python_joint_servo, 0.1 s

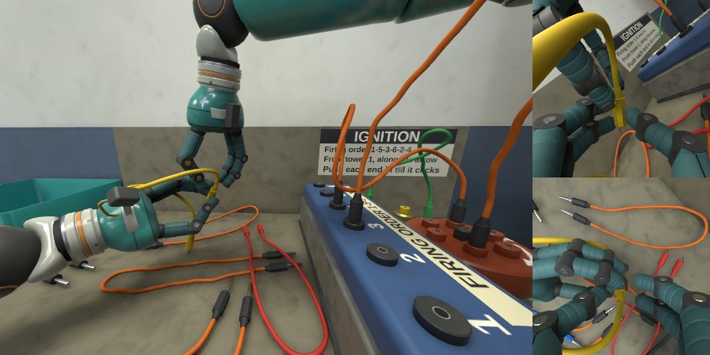R joints 107 31 -79 83 -89 75 -57, 515 64 996, 19 16 -97, 67 -74 1, 27, tips 0 -23 145, 12 22 147, -12 22 146. L joints 32 51 -39 108 7 8 87, 516 76 963, 60 -80 7, -50 -44 -74, 9, tips 0 12 145, 12 -16 146, -12 -12 147. Torso joints 471. Base. Head -4 13. Camera 201 -7 1073, 97 -7 -23, -7 -100 0
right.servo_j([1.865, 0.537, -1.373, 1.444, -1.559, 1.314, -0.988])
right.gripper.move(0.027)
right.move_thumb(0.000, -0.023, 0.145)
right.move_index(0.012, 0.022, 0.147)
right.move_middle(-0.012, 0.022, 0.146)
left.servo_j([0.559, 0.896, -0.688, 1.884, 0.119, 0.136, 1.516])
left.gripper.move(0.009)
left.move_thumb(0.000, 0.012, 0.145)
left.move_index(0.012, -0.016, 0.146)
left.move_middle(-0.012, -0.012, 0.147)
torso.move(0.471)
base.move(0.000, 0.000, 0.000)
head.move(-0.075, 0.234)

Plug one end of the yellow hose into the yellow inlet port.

right.servo_j([1.853, 0.519, -1.388, 1.437, -1.579, 1.305, -1.010])
left.servo_j([0.559, 0.896, -0.689, 1.884, 0.119, 0.135, 1.516])
left.gripper.move(0.000)
left.move_thumb(0.000, 0.003, 0.141)
left.move_index(0.012, -0.009, 0.144)
left.move_middle(-0.012, -0.004, 0.144)
